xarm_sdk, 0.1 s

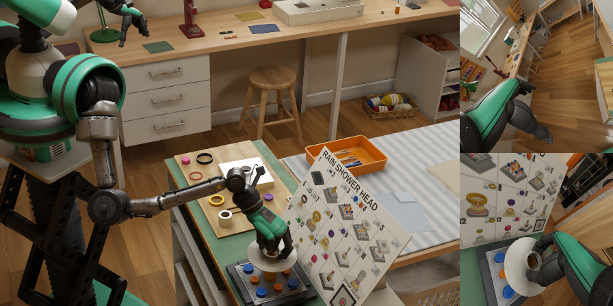R 125 -712 130, -1 1 -100, 14 -99 -1, 41, tips 15 18 124, 24 74 125, 6 74 125, -10 43 56, -22 42 51. L 453 88 404, 0 0 -100, -100 0 0, 96, tips 15 12 123, 21 -106 124, 4 -106 125, -13 -107 122, -28 -104 102. Base. Camera -844 -1313 1189, 66 50 -56, 61 -80 0
right.set_servo_cartesian([125.4, -712.4, 129.7, -179.4, 0.4, 7.9])
right.set_gripper_position(366)
right.move_thumb(15.1, 17.9, 124.3)
right.move_index(23.7, 74.1, 125.5)
right.move_middle(6.0, 74.4, 125.2)
right.move_ring(-9.8, 43.0, 55.8)
right.move_little(-21.8, 41.7, 51.3)
left.set_servo_cartesian([453.2, 88.1, 404.4, 179.9, 0.1, -90.0])
left.set_gripper_position(850)
left.move_thumb(15.1, 12.0, 123.1)
left.move_index(21.1, -105.7, 124.2)
left.move_middle(4.0, -106.2, 125.3)
left.move_ring(-12.5, -106.9, 121.6)
left.move_little(-28.1, -104.4, 102.2)
base.move(0.0, 0.0, 0.0)

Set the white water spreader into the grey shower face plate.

right.set_servo_cartesian([124.9, -711.7, 115.3, -179.5, 0.3, 7.9])
right.set_gripper_position(233)
right.move_thumb(15.8, 30.2, 122.2)
right.move_index(22.9, 68.8, 124.7)
right.move_middle(6.0, 68.0, 123.8)
right.move_ring(-10.0, 42.4, 56.0)
right.move_little(-21.5, 41.7, 51.3)
left.set_servo_cartesian([453.2, 88.3, 404.4, 179.9, 0.1, -90.0])
